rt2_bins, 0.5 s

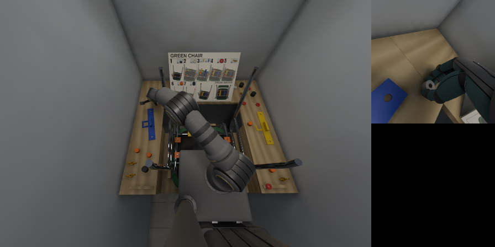R 533 361 153, -4 3 -100, 98 18 -3, 14, tips 13 26 104, 20 52 105, 6 52 105. Base. Head 0 62. Camera 4 160 842, 47 0 -88, 0 -100 0

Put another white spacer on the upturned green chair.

0 75 115 160 126 123 167 255 128 128 128 128 128 128 128 128 128 128 128 128 128 128
